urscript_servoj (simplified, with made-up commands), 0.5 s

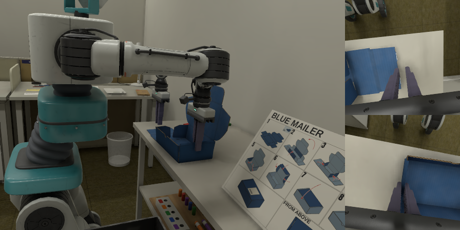R joints 90 13 -105 80 -88 75 -115, 491 -37 59, 0 -1 -100, -2 100 -1, 8. L joints 76 59 -89 89 83 -79 33, 483 361 40, 0 0 -100, -3 100 0, 18. Torso joints 358. Base. Camera -11 -870 447, 41 87 -27, 91 -40 8
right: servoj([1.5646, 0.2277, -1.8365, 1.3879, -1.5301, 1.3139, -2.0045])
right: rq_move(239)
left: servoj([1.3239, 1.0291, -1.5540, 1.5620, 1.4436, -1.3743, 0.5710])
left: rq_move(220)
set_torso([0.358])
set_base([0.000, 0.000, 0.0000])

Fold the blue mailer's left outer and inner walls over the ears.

right: servoj([1.5640, 0.2245, -1.8385, 1.3849, -1.5313, 1.3152, -2.0032])
right: rq_move(245)
left: servoj([1.3231, 1.0274, -1.5535, 1.5586, 1.4433, -1.3739, 0.5699])
left: rq_move(251)
set_base([0.000, 0.000, 0.0001])
